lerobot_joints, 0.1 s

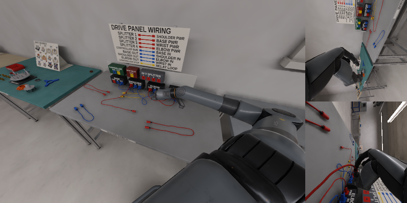R joints -8 75 -5 115 106 -22 -91, 578 -347 113, 77 -4 -64, 23 95 22, 1, tips 16 34 107, 25 57 109, 6 45 64, -14 43 56. L joints -67 89 52 135 28 -20 13, 517 391 286, 66 41 -64, -64 75 -18, 15, tips 17 -24 123, 25 -69 125, 6 -44 75, -13 -40 66. Torso joints 689. Base. Head -31 44. Camera 121 -42 598, 62 -37 -70, -51 -86 0
{"right_j1.pos": -7.7, "right_j2.pos": 74.8, "right_j3.pos": -5.1, "right_j4.pos": 114.7, "right_j5.pos": 105.6, "right_j6.pos": -21.7, "right_j7.pos": -90.5, "right_grip.pos": 1, "right_thumb_x.pos": 16.1, "right_thumb_y.pos": 33.9, "right_thumb_z.pos": 107.2, "right_index_x.pos": 24.9, "right_index_y.pos": 57.3, "right_index_z.pos": 109.2, "right_middle_x.pos": 5.6, "right_middle_y.pos": 45.0, "right_middle_z.pos": 63.6, "right_ring_x.pos": -13.5, "right_ring_y.pos": 42.5, "right_ring_z.pos": 56.3, "left_j1.pos": -66.7, "left_j2.pos": 89.2, "left_j3.pos": 51.9, "left_j4.pos": 134.5, "left_j5.pos": 28.2, "left_j6.pos": -20.3, "left_j7.pos": 12.6, "left_grip.pos": 16, "left_thumb_x.pos": 17.1, "left_thumb_y.pos": -24.5, "left_thumb_z.pos": 123.2, "left_index_x.pos": 25.5, "left_index_y.pos": -68.6, "left_index_z.pos": 124.9, "left_middle_x.pos": 5.6, "left_middle_y.pos": -43.7, "left_middle_z.pos": 74.9, "left_ring_x.pos": -13.1, "left_ring_y.pos": -40.4, "left_ring_z.pos": 66.2, "t1.pos": 689.1, "forward.pos": 0.0, "left.pos": 0.0, "turn_left.pos": 0.0, "pan.pos": -31.0, "tilt.pos": 44.0}

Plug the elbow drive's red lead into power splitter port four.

{"right_j1.pos": -5.8, "right_j2.pos": 79.5, "right_j3.pos": -11.6, "right_j4.pos": 116.8, "right_j5.pos": 92.2, "right_j6.pos": -12.6, "right_j7.pos": -73.7, "right_grip.pos": 0, "right_thumb_x.pos": 18.6, "right_thumb_y.pos": 42.4, "right_thumb_z.pos": 103.2, "right_index_x.pos": 23.9, "right_index_y.pos": 47.8, "right_index_z.pos": 103.2, "right_middle_x.pos": 5.6, "right_middle_y.pos": 45.0, "right_middle_z.pos": 63.1, "right_ring_x.pos": -13.3, "right_ring_y.pos": 41.8, "right_ring_z.pos": 56.9, "left_j1.pos": -66.8, "left_j2.pos": 89.2, "left_j3.pos": 52.0, "left_j4.pos": 134.6, "left_j5.pos": 28.4, "left_j6.pos": -20.3, "left_j7.pos": 12.4, "left_grip.pos": 16, "left_thumb_x.pos": 17.1, "left_thumb_y.pos": -24.3, "left_thumb_z.pos": 123.2, "left_index_x.pos": 25.1, "left_index_y.pos": -68.6, "left_index_z.pos": 124.9, "left_middle_x.pos": 5.6, "left_middle_y.pos": -43.3, "left_middle_z.pos": 74.3, "left_ring_x.pos": -13.2, "left_ring_y.pos": -40.7, "left_ring_z.pos": 66.6, "t1.pos": 688.5, "forward.pos": 0.0, "left.pos": 0.0, "turn_left.pos": 0.0, "pan.pos": -30.9, "tilt.pos": 44.0}
